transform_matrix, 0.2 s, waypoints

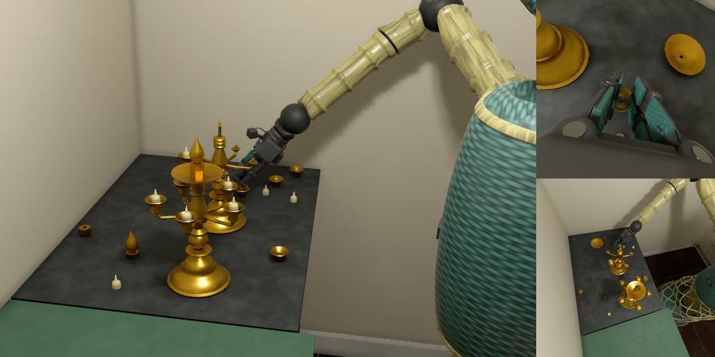R 810 -348 69, 57 29 -77, 44 -90 -1, 19. Camera 98 1031 772, 38 -83 -42, -90 -43 3
matrix: 0.696 0.437 0.570 0.810 0.331 -0.899 0.285 -0.348 0.637 -0.010 -0.771 0.069; gripper: 0.019

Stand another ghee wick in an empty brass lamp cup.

matrix: 0.695 0.437 0.571 0.815 0.331 -0.899 0.286 -0.347 0.638 -0.010 -0.770 0.063; gripper: 0.016
